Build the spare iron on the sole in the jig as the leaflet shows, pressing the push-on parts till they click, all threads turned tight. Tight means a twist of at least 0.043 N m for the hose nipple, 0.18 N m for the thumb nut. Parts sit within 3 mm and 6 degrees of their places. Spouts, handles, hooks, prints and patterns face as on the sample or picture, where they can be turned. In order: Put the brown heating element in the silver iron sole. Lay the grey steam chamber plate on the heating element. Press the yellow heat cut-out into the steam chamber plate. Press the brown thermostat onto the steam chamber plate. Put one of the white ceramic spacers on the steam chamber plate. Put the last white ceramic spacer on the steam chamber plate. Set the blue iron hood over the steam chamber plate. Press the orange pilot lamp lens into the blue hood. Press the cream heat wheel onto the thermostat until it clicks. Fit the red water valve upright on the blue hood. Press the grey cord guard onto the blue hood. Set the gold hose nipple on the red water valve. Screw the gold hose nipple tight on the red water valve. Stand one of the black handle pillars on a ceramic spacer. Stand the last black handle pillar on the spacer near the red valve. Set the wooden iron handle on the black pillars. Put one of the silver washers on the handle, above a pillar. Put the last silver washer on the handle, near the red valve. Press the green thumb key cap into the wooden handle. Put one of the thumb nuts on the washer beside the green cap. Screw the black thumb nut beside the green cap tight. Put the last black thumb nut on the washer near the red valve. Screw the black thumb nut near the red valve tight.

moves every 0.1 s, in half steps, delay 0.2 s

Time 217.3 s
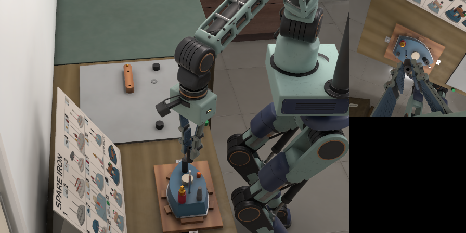C542 R510743499499600501426498567016e569649560

hold
hold
hold
R500506502
R500516502
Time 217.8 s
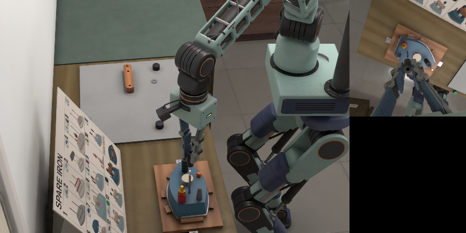C542 R510745499499600501426499567016e568649559

R500524500
R498528500e503508490
R500524500
R502520500
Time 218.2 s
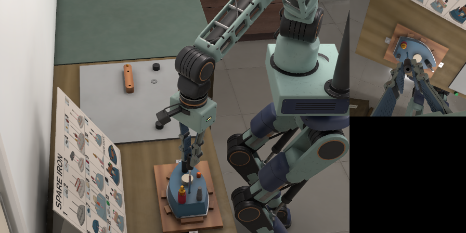C542 R510750499499600501426499567016e568650558

R500520500
R500524500
R500520500
R500514500
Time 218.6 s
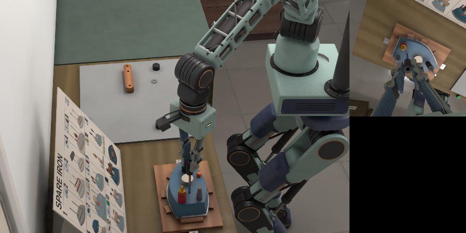C542 R510754499499600501426499567016e568651557

R500508500
hold
hold
hold
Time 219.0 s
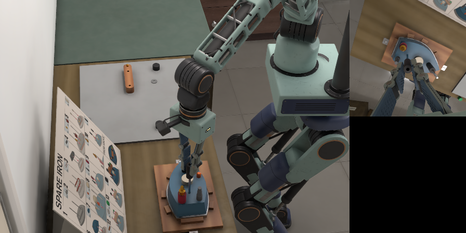C542 R510756499499600501426499567016e567652556

R500512500
R500526500
R500544500
R500556500
R500556500
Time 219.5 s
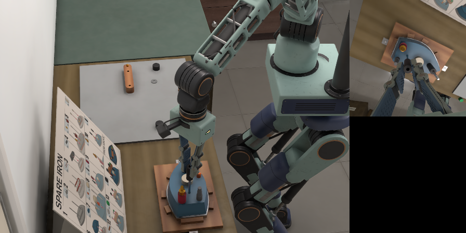C542 R510760499499600501426499567016e566653555

R500544500
R500528500
R500516500498500500510
R500506500500500500506
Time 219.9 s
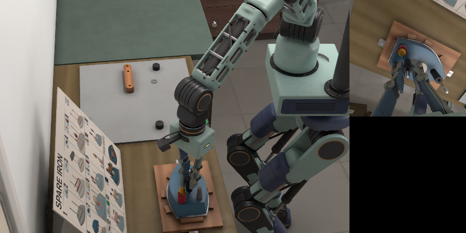C542 R510771499499600501426499567016e564657552

hold
hold
hold
hold
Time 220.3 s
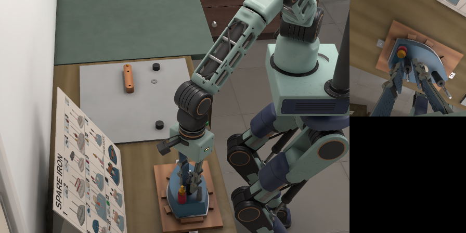C542 R510772499499600501426499567022e564657551

R500488500
R500470500
R500444500
R500426500
R500416502
